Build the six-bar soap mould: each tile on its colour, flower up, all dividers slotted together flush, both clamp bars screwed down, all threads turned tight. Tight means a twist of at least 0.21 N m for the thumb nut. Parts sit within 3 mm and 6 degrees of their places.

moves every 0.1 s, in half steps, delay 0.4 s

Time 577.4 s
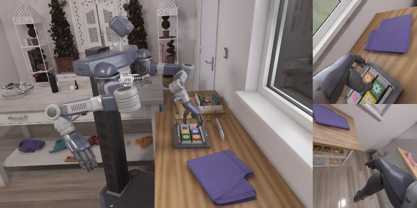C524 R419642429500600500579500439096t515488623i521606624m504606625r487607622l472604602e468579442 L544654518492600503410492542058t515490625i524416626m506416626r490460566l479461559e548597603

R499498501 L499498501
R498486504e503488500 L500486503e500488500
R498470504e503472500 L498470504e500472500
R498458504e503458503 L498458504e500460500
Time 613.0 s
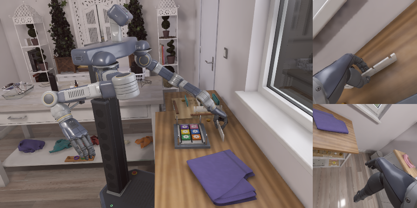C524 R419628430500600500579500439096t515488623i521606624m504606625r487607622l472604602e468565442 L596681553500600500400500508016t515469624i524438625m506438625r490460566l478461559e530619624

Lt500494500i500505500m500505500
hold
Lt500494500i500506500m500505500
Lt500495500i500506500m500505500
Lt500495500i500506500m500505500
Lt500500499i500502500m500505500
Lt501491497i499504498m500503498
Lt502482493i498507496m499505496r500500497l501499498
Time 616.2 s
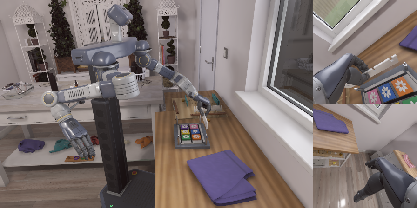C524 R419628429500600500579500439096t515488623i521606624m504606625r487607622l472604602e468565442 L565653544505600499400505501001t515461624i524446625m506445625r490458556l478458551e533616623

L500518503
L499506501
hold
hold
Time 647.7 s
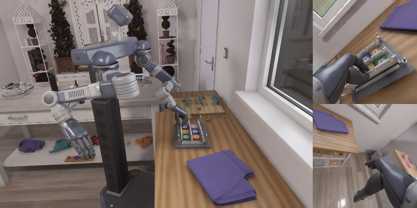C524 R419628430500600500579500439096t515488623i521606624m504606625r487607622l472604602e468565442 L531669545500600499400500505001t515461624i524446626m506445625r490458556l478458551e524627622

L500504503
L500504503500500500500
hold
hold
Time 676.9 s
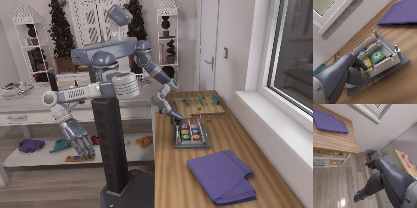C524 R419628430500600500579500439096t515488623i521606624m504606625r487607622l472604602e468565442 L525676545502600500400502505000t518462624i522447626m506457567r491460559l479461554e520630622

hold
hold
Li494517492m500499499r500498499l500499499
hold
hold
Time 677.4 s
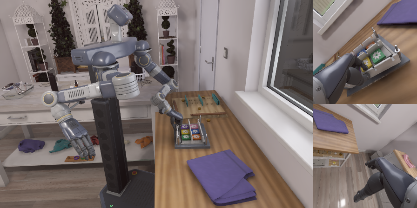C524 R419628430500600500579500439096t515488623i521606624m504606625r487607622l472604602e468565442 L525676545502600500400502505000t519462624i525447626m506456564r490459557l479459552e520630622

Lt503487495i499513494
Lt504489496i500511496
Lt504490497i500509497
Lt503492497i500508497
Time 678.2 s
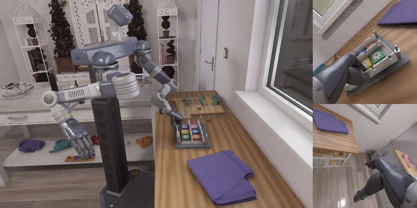C524 R419628430500600500579500439096t515488623i521606624m504606625r487607622l472604602e468565442 L525676545502600500400502506000t516462624i517446626m506455562r490457556l478458551e520630622

Lt502494498i501506498l501501501
L499494501i501506498r500500501l501501501
L499490501m500500501
L500486503499502496500e510492496
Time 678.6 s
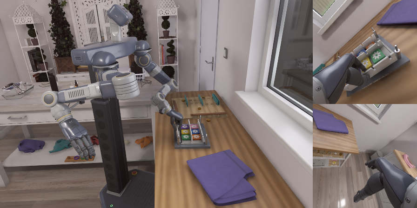C524 R419628430500600500579500439096t515488623i521606624m504606625r487607622l472604602e468565442 L525676545502600500400502506000t516463624i516446626m506455564r490457557l478458552e520630622

L500486503499504493500m500500501
L503490503500504494500r500501501
L510494502500504494500
L514496503500502494500
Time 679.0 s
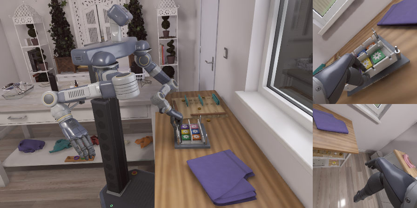C524 R419628429500600500579500439096t515488623i521606624m504606625r487607622l472604602e468565442 L525675545503600500400503506000t516463624i516446626m506456565r490458558l479459553e520630622

L515498502499502496500
L511500501
L507500502t500494498l500500501
hold
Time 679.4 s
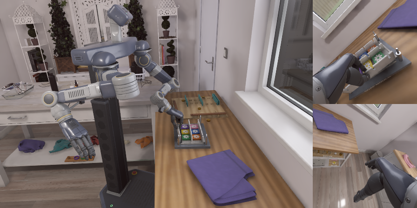C524 R419628430500600500579500439096t515488623i521606624m504606625r487607622l472604602e468565442 L527673545508600499401508509000t517463624i516446626m506456566r490458558l479459553e523628622

L501500501
L500500503
hold
hold
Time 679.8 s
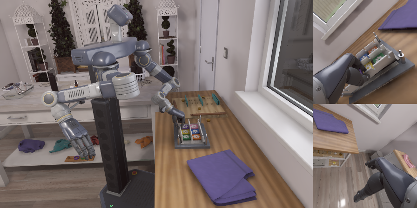C524 R419628430500600500579500439096t515488623i521606624m504606625r487607622l472604602e468565442 L529673545509600499401509510000t516463624i516446626m506456566r490458559l478459553e523627622

hold
hold
hold
hold
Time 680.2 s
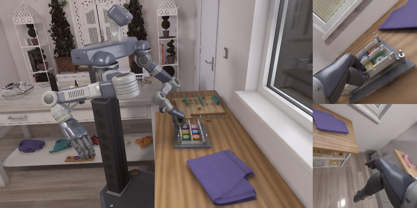C524 R419628429500600500579500439096t515488623i521606624m504606625r487607622l472604602e468565442 L530674545509600499401509509000t516463624i516446626m506456566r490458559l478459554e523627623

hold
hold
L500500500
L501500501500502500500
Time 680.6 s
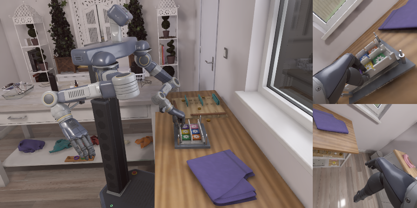C524 R419628430500600500579500439096t515488623i521606624m504606625r487607622l472604602e468565442 L530673545509600499401509509000t516463624i516446626m506456566r490458559l478459554e523627623

L501500501
L501500501500502500500
hold
hold
hold
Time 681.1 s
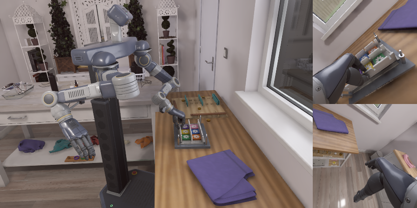C524 R419628429500600500579500439096t515488623i521606624m504606625r487607622l472604602e468565442 L530674545509600499401509510000t516463624i516446626m506456566r490458559l478459554e523627623

hold
hold
hold
L499500501
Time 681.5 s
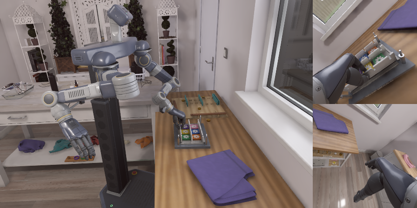C524 R419628430500600500579500439096t515488623i521606624m504606625r487607622l472604602e468565442 L530674545509600499401509511000t516463624i516446626m506456566r490458559l478459554e524627623

L499502501500502500500
L499504501
L500506503
L499506501
L499506501
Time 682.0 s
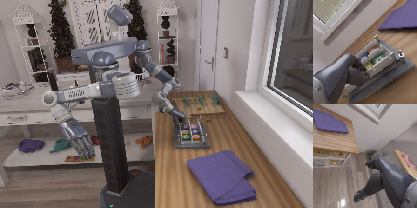C524 R419628430500600500579500439096t515488623i521606624m504606625r487607622l472604602e468565442 L530674544509600499401509512000t516463624i516446626m506456566r490458559l478459554e524627623

L499506501
L499506501t500495499
hold
hold
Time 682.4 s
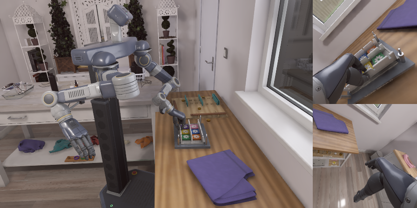C524 R419628430500600500579500439096t515488623i521606624m504606625r487607622l472604602e468565442 L530676544509600499401509512000t516463624i516446626m506456566r490458559l478459554e524627623

hold
hold
hold
hold
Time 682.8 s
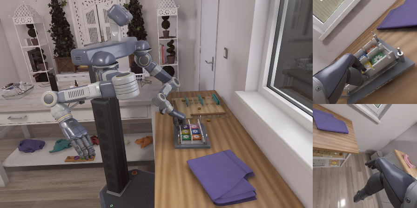C524 R419628430500600500579500439096t515488623i521606624m504606625r487607622l472604602e468565442 L530676544509600499401509512000t515463624i516446625m506456566r490458559l478459554e523627623

L498502504
hold
L500500506
L500502506
L498502504
L498502504
L497502503
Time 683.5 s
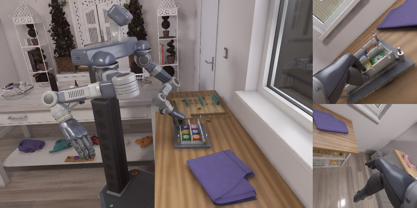C524 R419628430500600500579500439096t515488623i521606624m504606625r487607622l472604602e468565442 L530676545509600499401509512000t515463624i516446625m506456566r490458559l478459554e523627623

L499502501
hold
L500502503
hold
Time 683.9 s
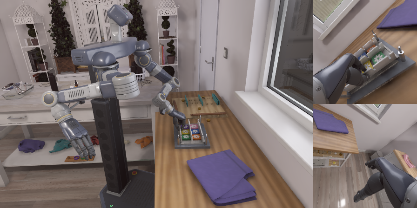C524 R419628429500600500579500439096t515488623i521606624m504606625r487607622l472604602e468565442 L530677545509600499401509512000t516463624i516446625m506456566r490458559l478459554e523627624

hold
hold
hold
hold
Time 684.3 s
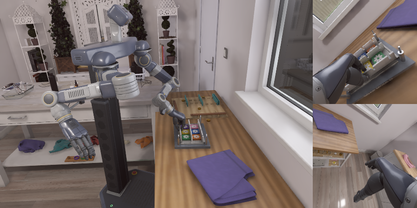C524 R419628430500600500579500439096t515488623i521606624m504606625r487607622l472604602e468565442 L530677545509600499401509512000t515463624i516446625m506456566r490458559l478459554e523627624

Lt500497499i501503499
L500500503t499500500i500501500
L500498503t500502500i500498500
L499496501t500503500i499497500
L499494501t500504500i499496500
L497490503t500505500i499494500m500500502r500500502l500500501
L498482504t500503500m500502504r500501504l501502503
L500472503t500501500i500496500m500501504r500501505e509492498
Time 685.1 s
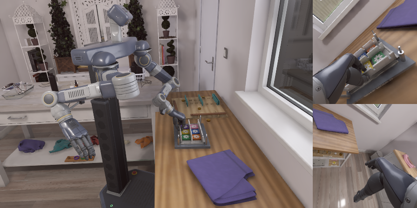C524 R419628430500600500579500439096t515488623i521606624m504606625r487607622l472604602e468565442 L530677545509600499401509512000t515464625i516445626m506456566r490458559l478459554e523627624

L501468501i500498500m500501504r500501505l501501503e509492495
L499470501r500500502l500500502e506496495
L499480501m500500502r500500502l500500502
L500488503m500500502l500500502
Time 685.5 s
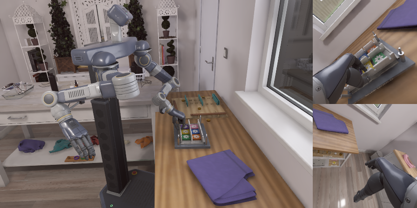C524 R419628430500600500579500439096t515488623i521606624m504606625r487607622l472604602e468565442 L530675545509600499401509512006t515469624i516440625m506456568r490459561l478460555e523627624

Lm500500502
Lm500499502
hold
hold
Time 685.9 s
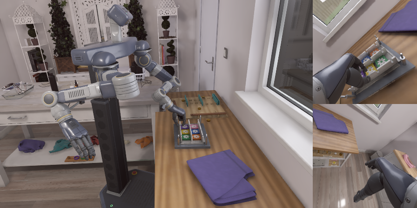C524 R419628429500600500579500439096t515488623i521606624m504606625r487607622l472604602e468565442 L530669545509600499401509512006t515469624i516438625m506457572r490460565l479461558e525626623

hold
hold
hold
hold
